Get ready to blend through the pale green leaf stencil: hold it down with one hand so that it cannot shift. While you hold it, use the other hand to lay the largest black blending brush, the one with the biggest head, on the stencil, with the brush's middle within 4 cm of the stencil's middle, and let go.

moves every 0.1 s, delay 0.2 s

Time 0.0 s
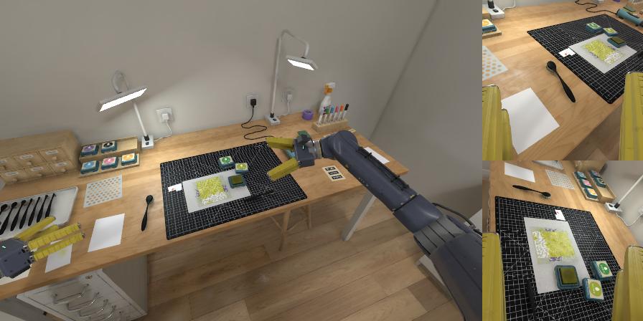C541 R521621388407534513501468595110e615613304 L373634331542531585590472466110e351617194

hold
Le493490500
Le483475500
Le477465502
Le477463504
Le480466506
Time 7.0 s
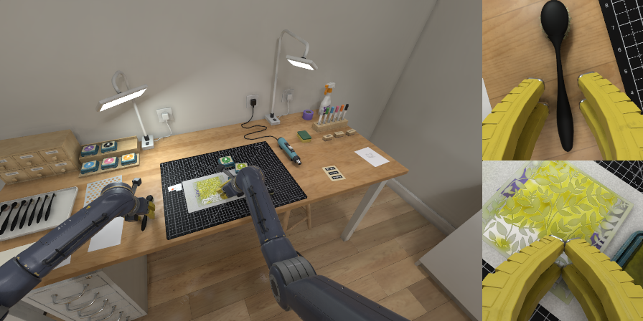C541 R476680401449576541562500578000e529642294 L400681372495591541599500512033e363624272

hold
L500501500500500500466
hold
hold
hold
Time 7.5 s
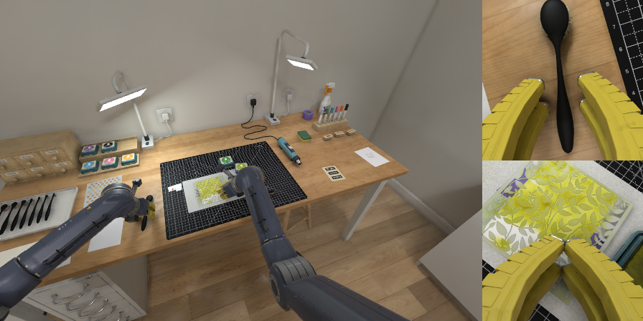C541 R476680401449576541562500578000e529642294 L400682372495591541599500512033e363625272

hold
hold
hold
L500500500
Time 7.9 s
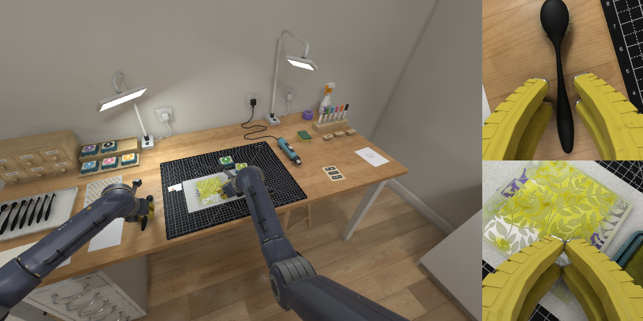C541 R476680401449576541562500578000e529642294 L400682372495591541599500512014e363625272

L500500500
L500496500e502502500
L500491500
L500482501
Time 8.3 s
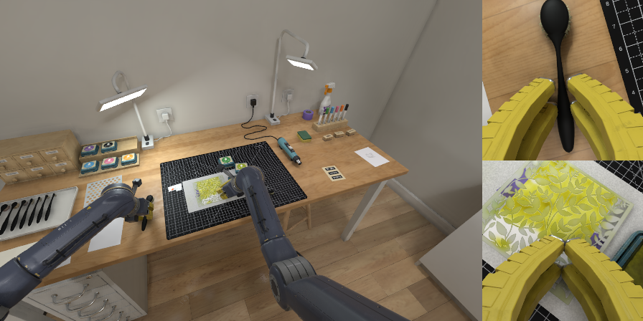C541 R476680401449576541562500578000e529642294 L400681372495591541599500512011e363625271

L500477501
L500479500
L500486500
L500493500
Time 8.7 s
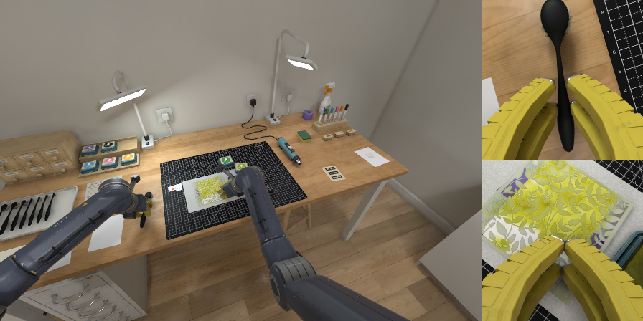C541 R476680401449576541562500578000e529642294 L401674372495591541599500512011e361622272

hold
hold
hold
L506500504500502500500
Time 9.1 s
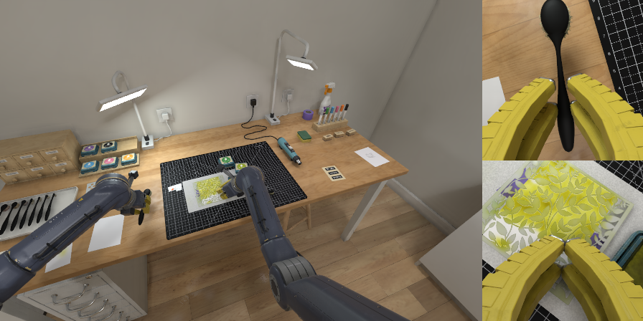C541 R476680401449576541562500578000e529642294 L400671372495591541599500512011e360621273

R500503499 L514500509500505500500
L526500516500510500500
R501504499 L536500522500514500500
L544500526500517500500
R501505499 L547500528500518500500e530506530
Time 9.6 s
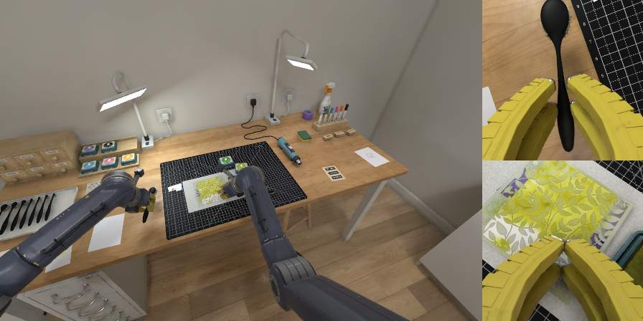C541 R476680401449576541562500578000e529642294 L408671377499591541600500502011e366622280

L547500528501518500500
L547500528501518500500
L547500528501518500500
L547500528500518500500
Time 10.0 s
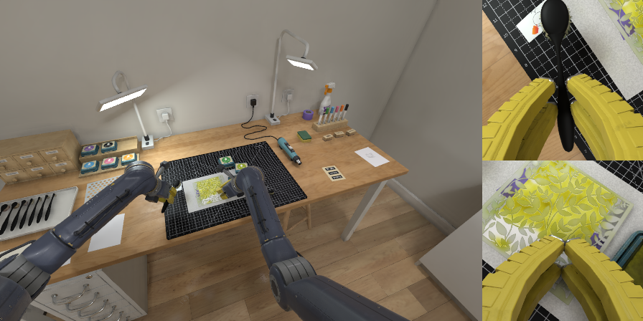C541 R476680401449576541563500578000e529642294 L428671388510591540597500476011e379623292

L545502526500516500500
L540505524500514500500
L533510519501510499500e533502517
L525515515501506500500
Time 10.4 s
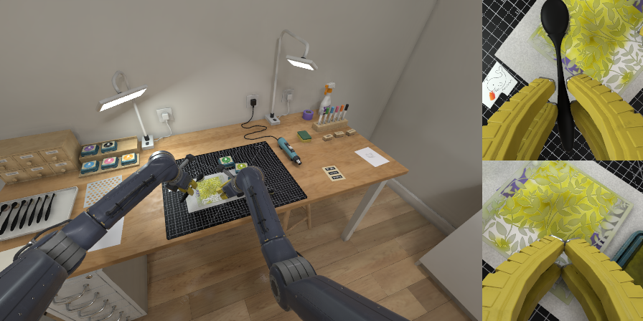C541 R476680401449576541563500578000e529642294 L447672399519591536588500453011e394621305

L515517508501502500500
L508515505
L502511502
L501507500500500500513
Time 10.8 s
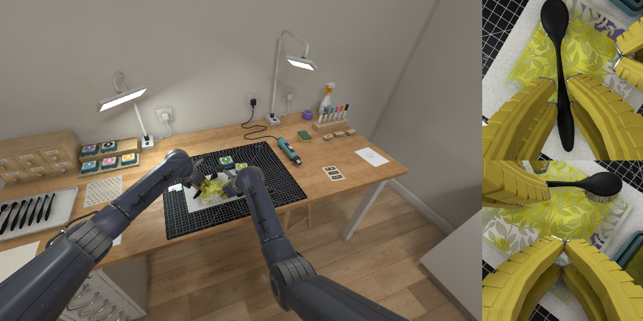C541 R476680401449576541563500578000e529642294 L456678405522591535584500446011e403623308

hold
hold
hold
hold
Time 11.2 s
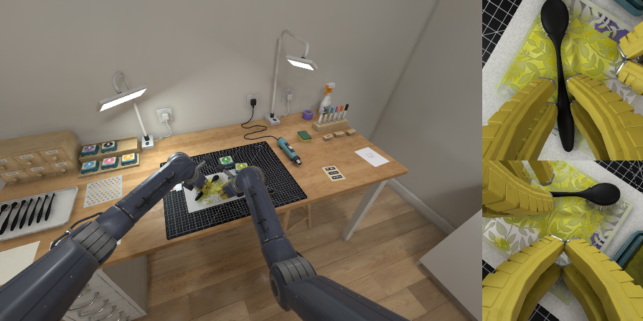C541 R476680401449576541562500578000e529642294 L457680405522591535584500446011e403623308

hold
hold
L499497500
L498492499
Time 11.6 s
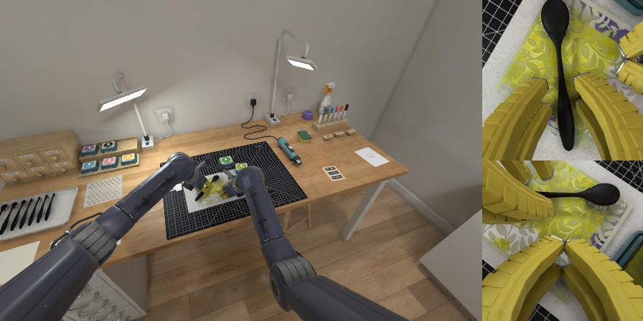C541 R476680401449576541562500578000e529642294 L456680405522591535584500446025e403623308

L497483496
L495476493500500500525
L492468490
L488463489
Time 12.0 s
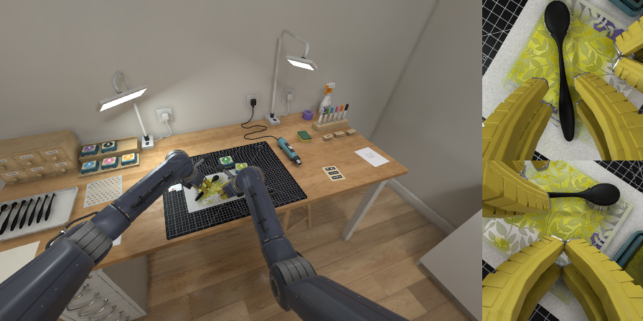C541 R476680401449576541562500578000e529642294 L455674403522591535585500447025e399622307

L487462488
L487465488
L490474491
L494483494
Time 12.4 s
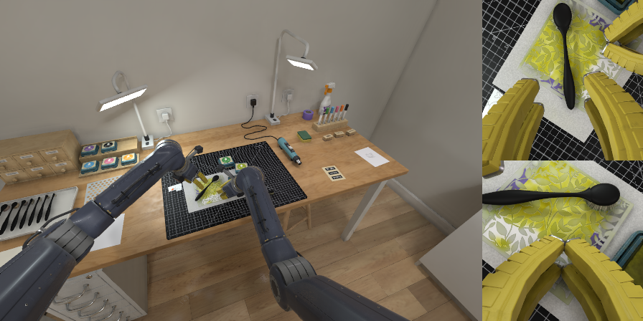C541 R476680401449576541562500578000e529642294 L449657398522591536585501447052e390617306

L498492497
hold
hold
hold
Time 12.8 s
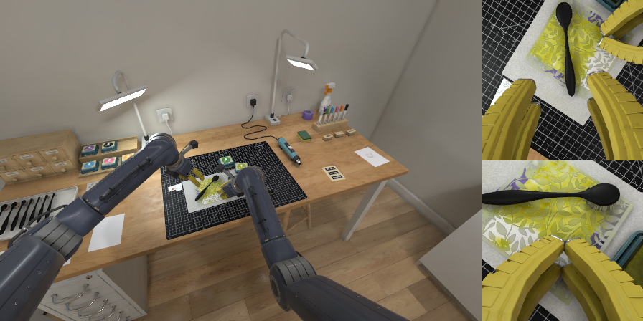C541 R476680401449576541562500578000e529642294 L448654396522591535585500447052e387615306

R501504499
R500503500
R500502500
R500499500
R500495500e503500501
R500490501500500500540
R503481502500500500540
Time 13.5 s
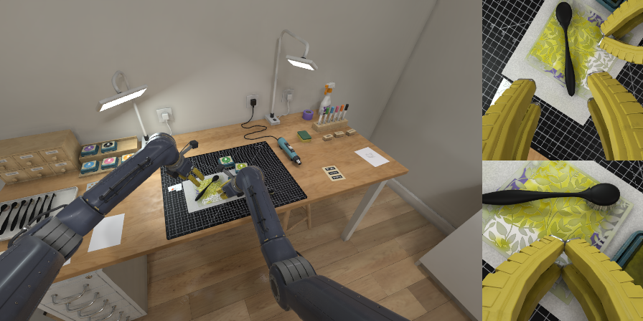C541 R476680401449576541562500578000e529642294 L448654396522591535584500446052e387615306

R507473503500500500540
R518467504500500500540
R528464505500500500540
R535463505500500500539
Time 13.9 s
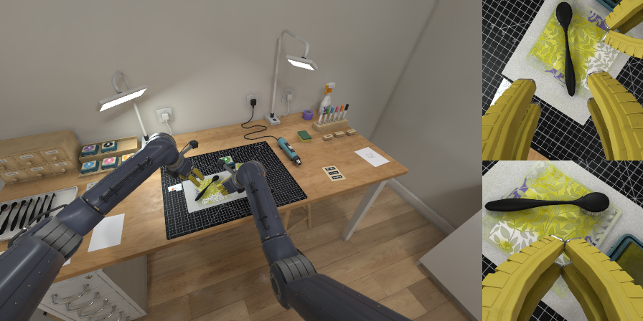C541 R478671402449576541563500578005e530641296 L448654396522591535584500446052e387615306

R535464505
R529471505
R521479504
R511490502e500496505
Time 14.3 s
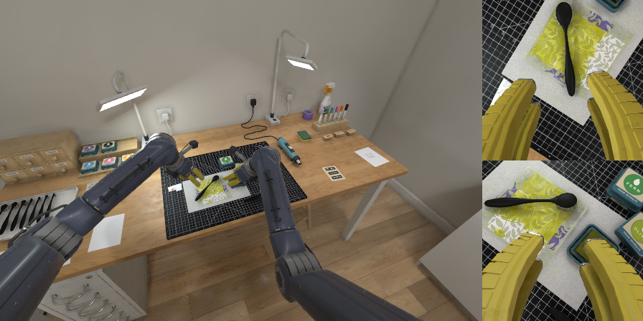C541 R492656404449576542563499578050e534640299 L448654396522591535584500446052e387615306

R504496501e497498502
hold
hold
hold
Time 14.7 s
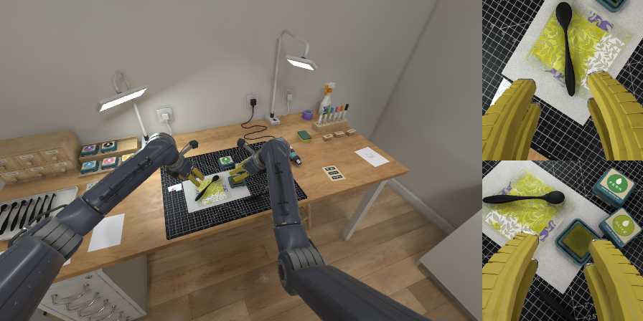C541 R496652405449576541563500578051e534639300 L448654396522591535584500446052e387615306

hold
hold
hold
hold
